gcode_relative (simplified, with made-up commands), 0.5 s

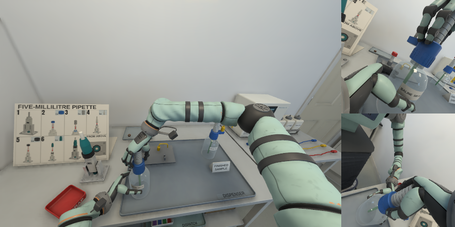R 473 -76 186, 0 0 -100, -21 98 0, 41, tips 13 12 104, 18 66 105, 3 67 106. L 474 -70 68, -10 -96 -26, -99 11 0, 75, tips 13 3 105, 17 -86 105, 4 -83 106. Base. Head -25 18. Camera 181 -39 540, 79 -40 -47, -41 -91 8

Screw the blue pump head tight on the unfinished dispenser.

T1 G91 G1 X0.2 Y0.2 Z0.0 A0.1 B0.1 C-6.1 S21.3
T1 M100 (thumb) 2.2 26.0 -7.4
T1 M100 (index) -0.9 -16.5 -4.4
T1 M100 (middle) 0.0 -9.8 -2.6
T2 G91 G1 X0.0 Y0.4 Z0.0 A0.0 B0.0 C0.0 S59.9
